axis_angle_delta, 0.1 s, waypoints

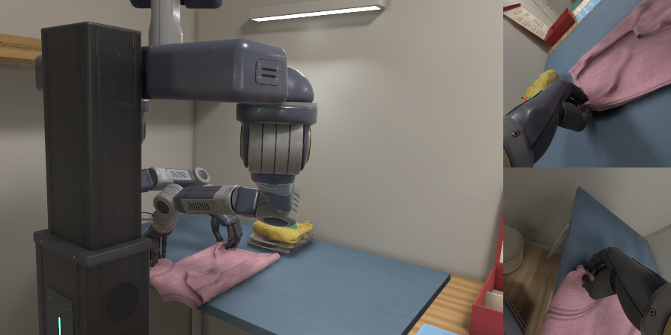R 261 320 13, 2 -4 -100, 32 95 -3, 2, tips 17 47 117, 21 61 123, 4 65 123, -13 68 122, -28 70 109. L 524 283 13, 4 -6 -100, -12 99 -6, 1, tips 17 -46 118, 20 -60 123, 4 -64 123, -12 -66 122, -27 -68 110. Base. Camera -482 -604 484, 78 61 -16, 62 -78 4

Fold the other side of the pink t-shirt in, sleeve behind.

right position: 0.0 -0.3 -0.2; rotation: -0.42 0.82 -0.38 0.2; gripper: 0.0; thumb: 0.0 -0.2 0.3; index: 0.0 -0.4 0.0; middle: 0.0 -0.2 0.0; ring: 0.0 -0.5 0.0; little: 0.0 -0.5 0.0
left position: 0.1 -0.2 -0.2; rotation: 0.86 0.29 0.42 0.1; gripper: 0.0; thumb: 0.0 0.0 0.2; index: 0.0 0.3 0.0; middle: 0.0 0.3 0.0; ring: 0.0 0.5 0.0; little: 0.0 0.5 0.0
base: 0.0 0.0 0.0
